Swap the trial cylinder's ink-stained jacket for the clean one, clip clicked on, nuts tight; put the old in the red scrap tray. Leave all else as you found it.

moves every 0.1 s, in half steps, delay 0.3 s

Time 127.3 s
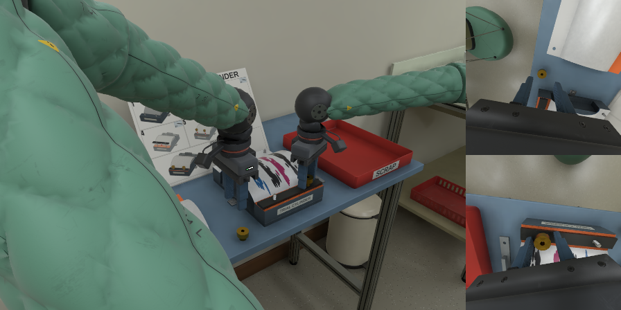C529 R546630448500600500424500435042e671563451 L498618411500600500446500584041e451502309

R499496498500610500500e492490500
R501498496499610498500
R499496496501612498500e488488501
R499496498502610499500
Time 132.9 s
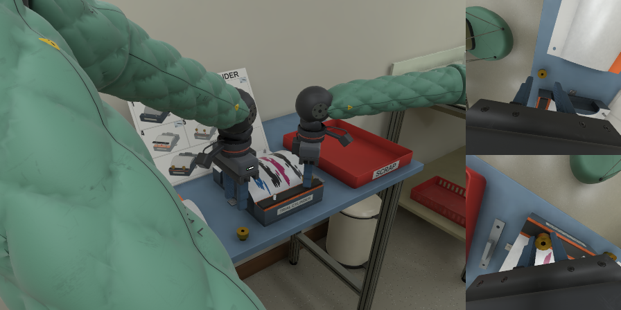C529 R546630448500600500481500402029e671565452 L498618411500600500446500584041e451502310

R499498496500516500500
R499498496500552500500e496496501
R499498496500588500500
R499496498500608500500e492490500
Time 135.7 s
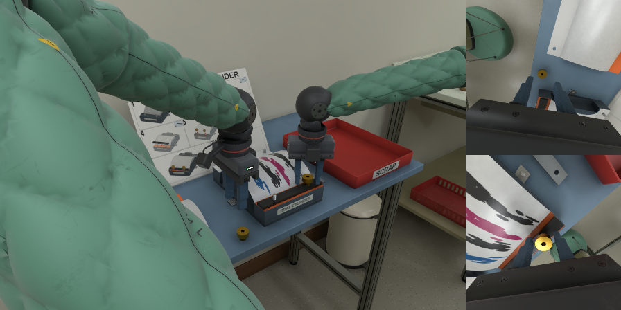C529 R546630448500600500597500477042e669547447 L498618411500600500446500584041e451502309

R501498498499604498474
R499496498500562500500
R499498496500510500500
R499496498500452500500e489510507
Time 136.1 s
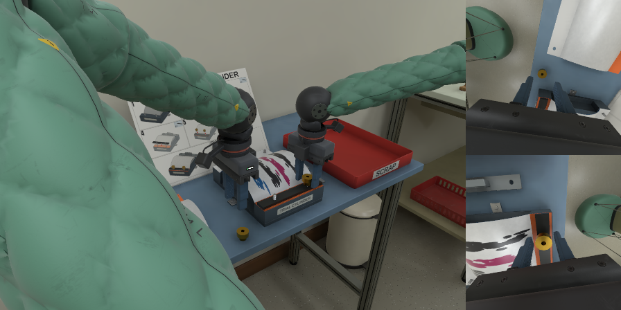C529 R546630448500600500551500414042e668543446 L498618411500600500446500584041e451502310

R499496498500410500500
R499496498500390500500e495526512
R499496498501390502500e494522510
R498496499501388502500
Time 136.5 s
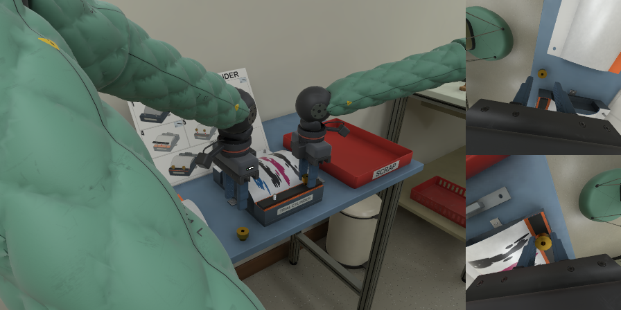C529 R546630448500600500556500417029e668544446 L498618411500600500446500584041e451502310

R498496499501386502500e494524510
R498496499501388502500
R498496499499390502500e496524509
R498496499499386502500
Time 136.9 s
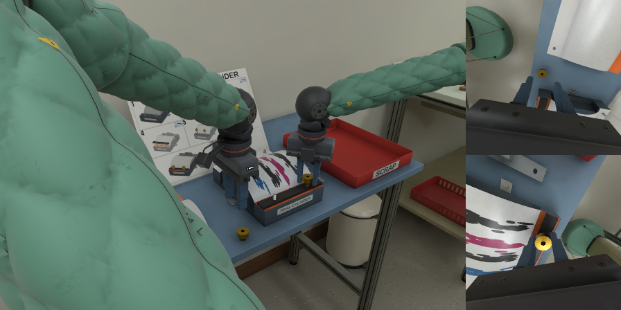C529 R546630448500600500599500484029e669548447 L498618411500600500446500584041e451502310

R498496499501386502500e494518508
R498496499501388502500
R496496499499386502500
R496496499499388502500e496524509
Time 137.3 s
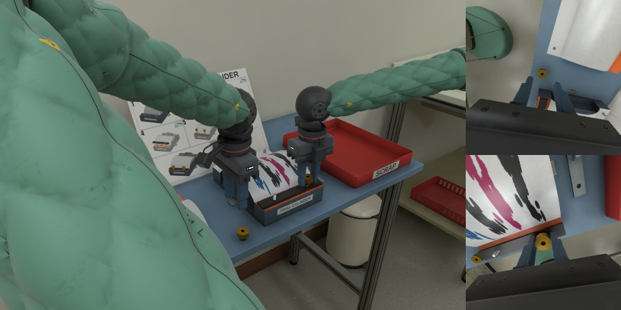C529 R546630448501600500580500560029e670552449 L498618411500600500446500584041e451502310

R498498499499386502500e496518507
R497498497499386502500
R497498497499388502500e498520507
R497498497499388502500
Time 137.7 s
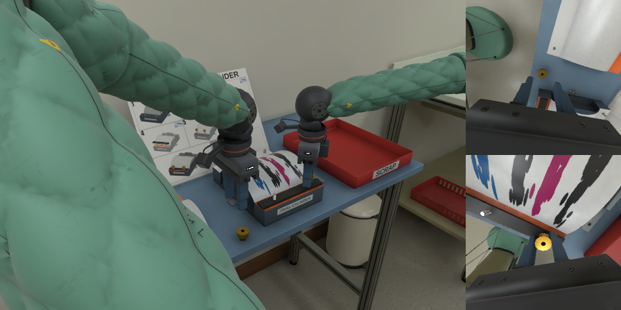C529 R546630448501600500510500600029e670555450 L498618411500600500446500584041e451502310

R497498497499386502500e493516506
R497498497499386502500
R497498497499390502500e493516506
R497498497501388502500
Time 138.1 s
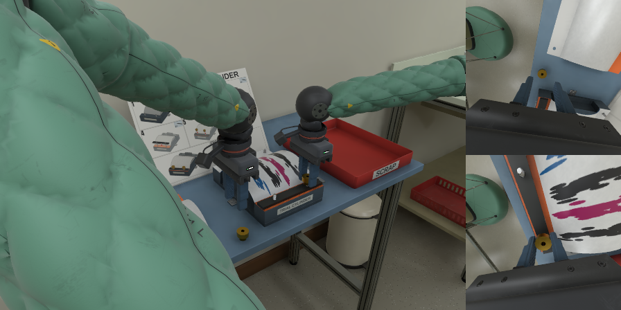C529 R546630448500600500434500575029e671559450 L498618411500600500446500584041e451502309

R497498497501386502500e493516506
R497498497499384502500
R497498497499388502500e493516506
R497498497499386502500
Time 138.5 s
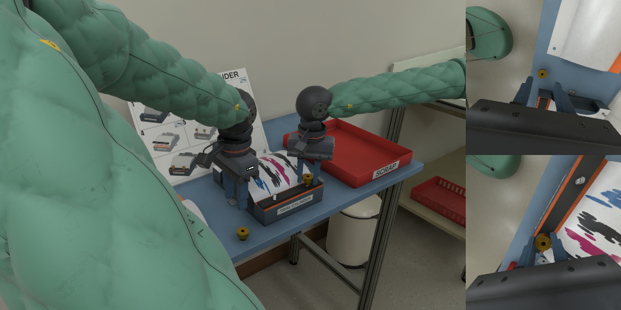C529 R546630448500600500400500504029e671561451 L498618411500600500446500584041e451502309

R497498497499388502500e493516506
R497498497499388502500
R497498497499394502500e495516505
R497498497499436502500
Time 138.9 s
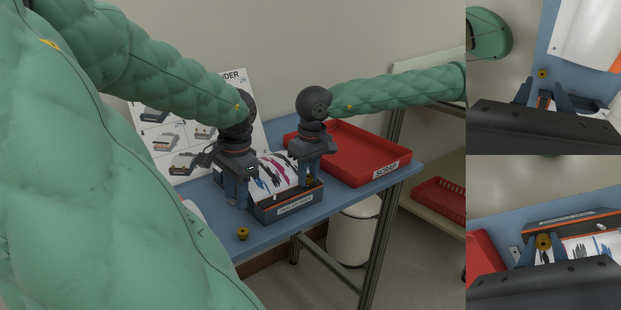C529 R546630448501600500429501430029e671563451 L498618411500600500446500584041e451502309

R497498497499474502500
hold
hold
R497498497500504500513
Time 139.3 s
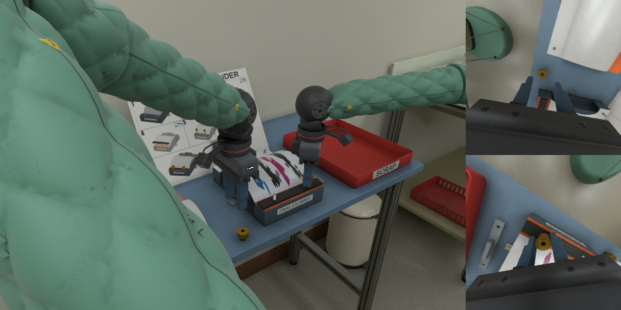C529 R546630448500600500480500402029e671565452 L498618411500600500446500584041e451502309

R497498497500518500500
R497498497498552501500
R499498496500588500500e494496502
R501496498500604500500
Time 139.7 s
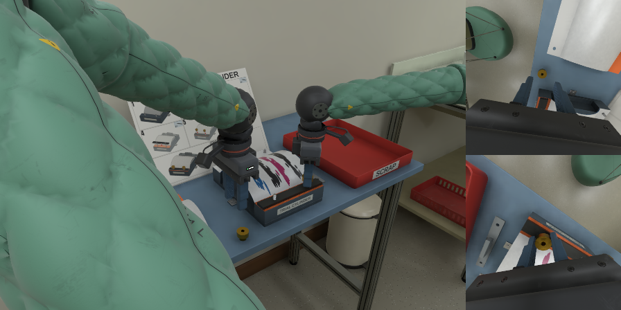C529 R546630448500600501479501402030e671565452 L498618411500600500446500584041e451502309

R501494498500606500500e494490500
R501496498500610500500
R499496496502610499500e490490501
R499498496501606498500
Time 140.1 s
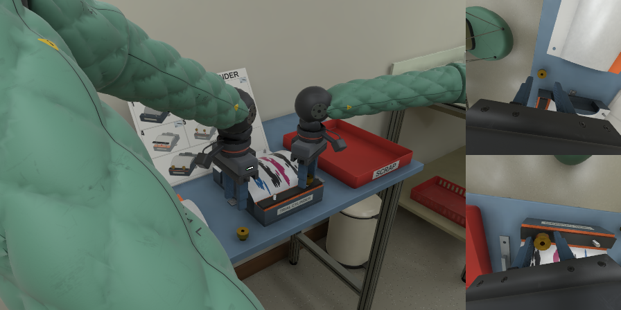C529 R546630448500600500425500433042e671563451 L498618411500600500446500584041e451502309

R499496498499608498500e490490501
R499496498500608500500
R501496498502608499500e492490500
R501496496502606499500
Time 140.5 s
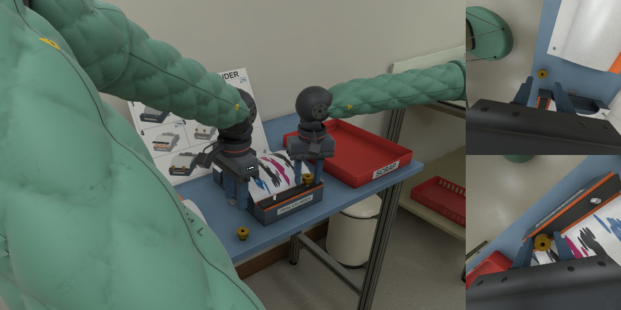C529 R546630448500600500400500507042e671561451 L498618411500600500446500584041e451502309

R499496496500608500500e492490500
R499498498500608500500
R499496498500608500500e489488499
R499496496500610500500
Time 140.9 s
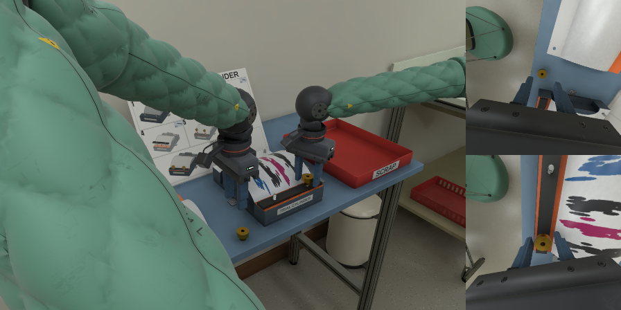C529 R546630448500600500436500577042e671558450 L498618411500600500446500584041e451502310

R499496496501608498500e488488501
R499496498501606498500
R499496498500608500500e487486499
R501498498500606500500
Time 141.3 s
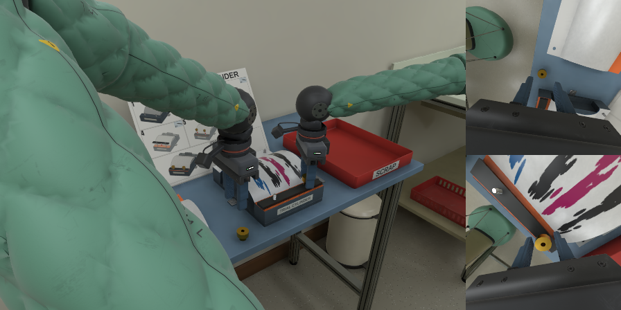C529 R546630448500600500510500600042e671555449 L498618411500600500446500584041e451502309

R499496496499608498500e487486499
R499496496501610498500
R499496498502610499500e489486499
R501498498500608500500
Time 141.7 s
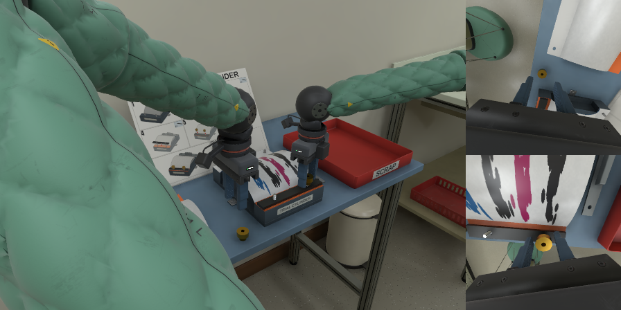C529 R546630448500600500578500563042e670552448 L498618411500600500446500584041e451502309

R501496498500608500500e487482497
R499496498499608498500
R499496496501600498474
R499498496499560498500
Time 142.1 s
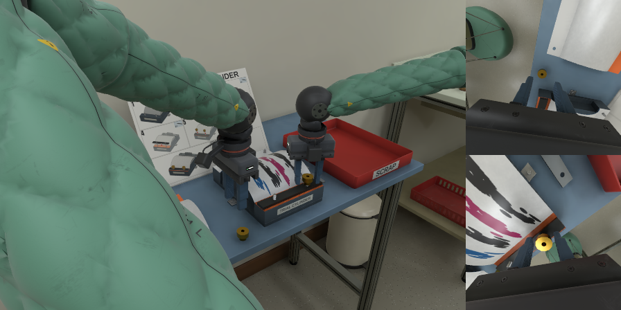C529 R546630448499600500599501487042e670548447 L498618411500600500446500584041e451502309

R499498496500508500500
R498496499501452502500e493510506
R498496499500412500500
R498496499500392500500e494520510
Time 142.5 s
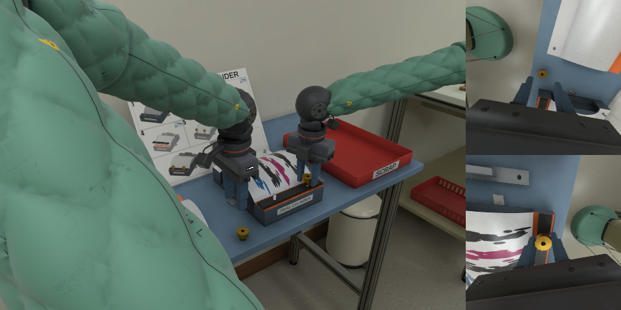C529 R546630448500600500577500437029e669546447 L498618411500600500446500584041e451502310

R498496499501388502500
R498494499501386502500e496522509
R498494499499386502500
R498494499499390502500e496518507
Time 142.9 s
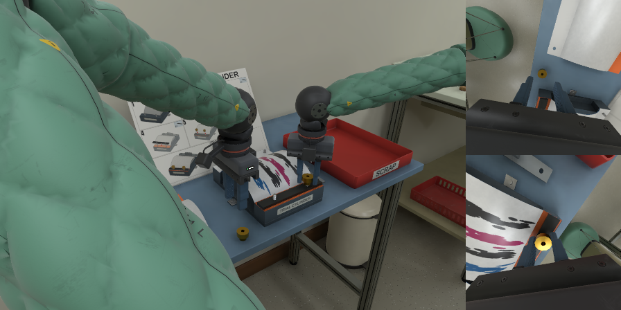C529 R546630448501600500600499493029e669549448 L498618411500600500446500584041e451502309

R498494499499390502500
R498492499499388502500e496520507
R498492499499386502500e496520507
R497492497499386502500e496518507
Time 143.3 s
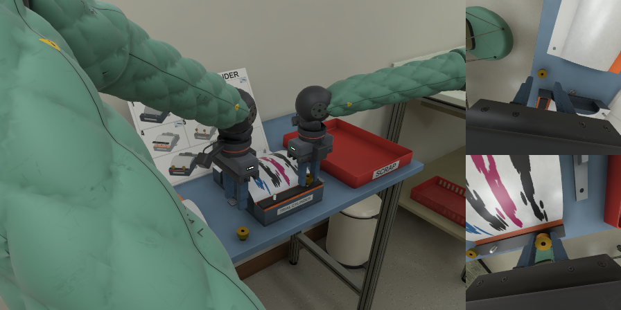C529 R546630448501600500574499567029e670552449 L498618411500600500446500584041e451502309

R497492497499388502500e494518508
R497492497499386502500e496520507
R497492497499388502500e496520507
R497494497499388502500e496520507
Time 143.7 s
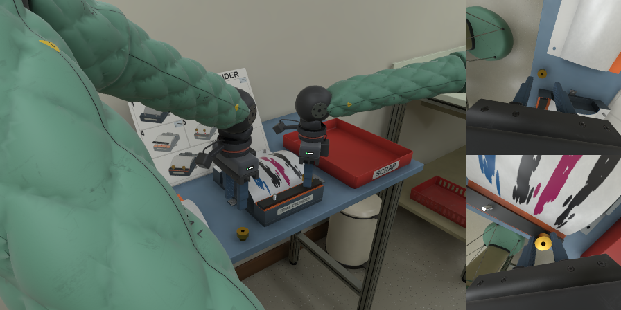C529 R546630448501600500503500600029e670555449 L498618411500600500446500584041e451502309

R498494499501390502500
R497494497501390502500e496520507
R499496496499396502500
R497496497499434502500
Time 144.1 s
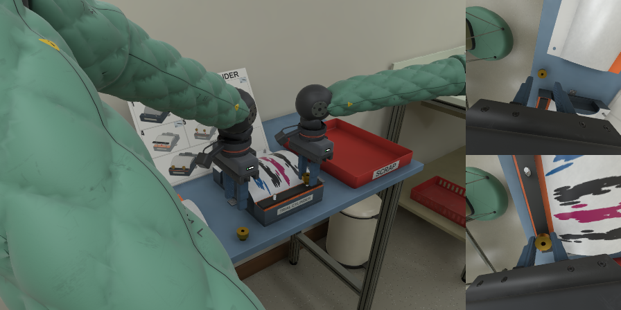C529 R546629448500600500429500571029e671559450 L498618411500600500446500584041e451502309

hold
R499496496500494500500
hold
hold
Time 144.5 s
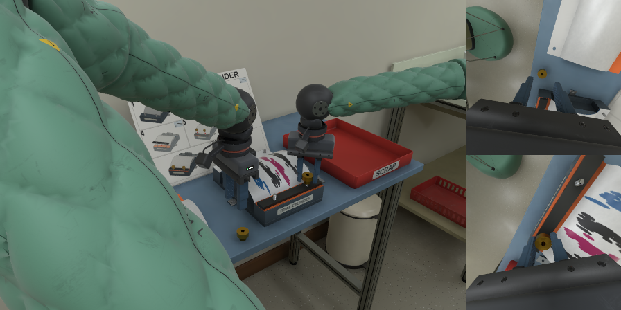C529 R546629448500600500402500519029e671561451 L498618411500600500446500584041e451502309

R499474498500502500500e494490500
R502456499500508500500e497482497 L502498499500500500494
R513450503500534500500e509486494 L515498508
R527460509502560499500e522490490 L533500522
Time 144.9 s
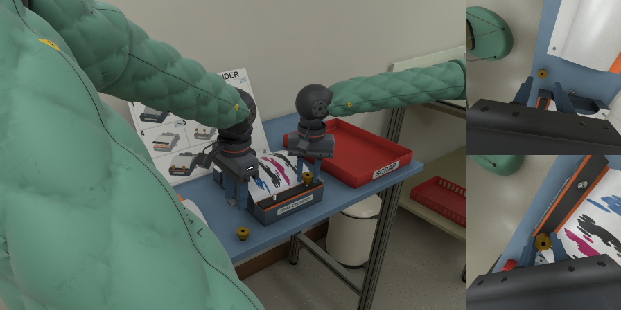C529 R546629448500600500402500518029e671560450 L498618411500600500446500584041e451502309

R537474515502580499500e526496489 L555502541
R539490514500586500500e528504490 L568502554
R540496516500592500500e530506490 L577504562
R539496514499592498500e528506490 L579504564
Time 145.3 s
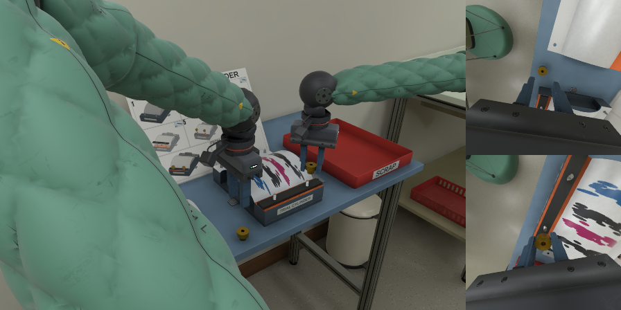C529 R550620450500600500412500547029e677557448 L503618414500600499446501584035e455502316

R539496514501592498500e528506490 L579504562
R539496512501592498500e528508490 L573502555
R537494513502590499500e528506488 L558500545
R537500515500590500500e528510488 L547500535
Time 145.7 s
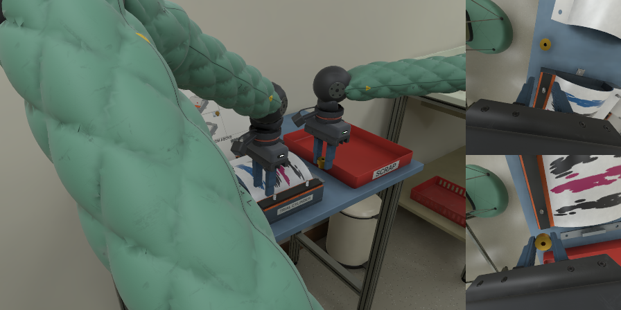C529 R558620454500600499461501592029e685558445 L519620428500600499446501584035e467505331

R532522512500578500500 L531500523
R527550509499564498500 L521500517
R516572504501536498500 L513500511
R506584500502514499500e494528510 L510498506
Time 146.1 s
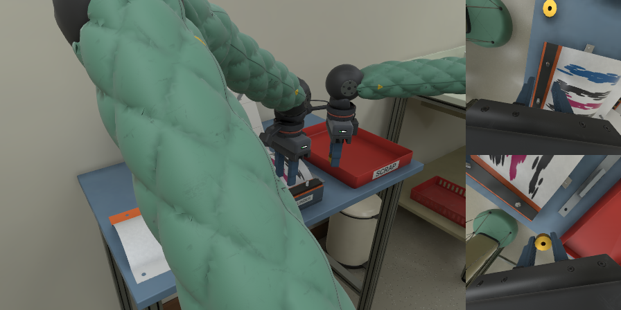C529 R566620457500600500525500597029e692560442 L531621438500600499446501584035e475508340

R499574496e491522511 L504496501
R499552496e490516509
R501538496
R499524496
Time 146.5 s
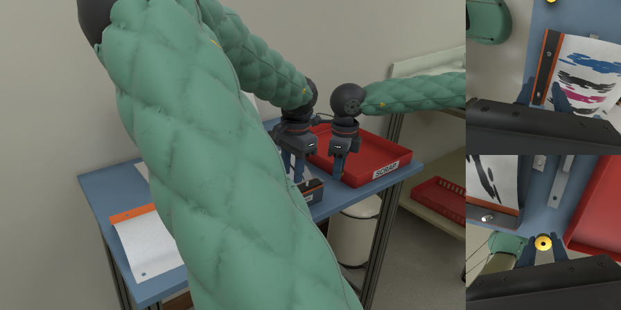C529 R569637458500600500547500589029e693565443 L534621440500600499446501584035e477508342

R499512498
R499506498500500500512
R499502498
hold
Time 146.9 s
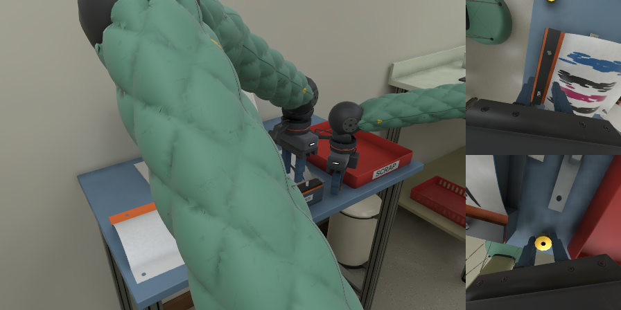C529 R569645458500600500546500589029e692567443 L534621440500600499446501584035e477508342

hold
hold
hold
R499476496 L499516498
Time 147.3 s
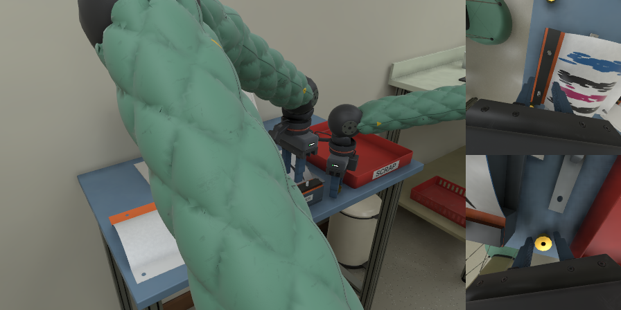C529 R569646458500600500546500589041e692568443 L534621440500600499446501584035e477508342

R499452496 L499534498
R501432498e501482496 L501544496
R502424499e503480495 L499540496
R502428499e499482496 L499530496
R504442499e497484497 L499520498
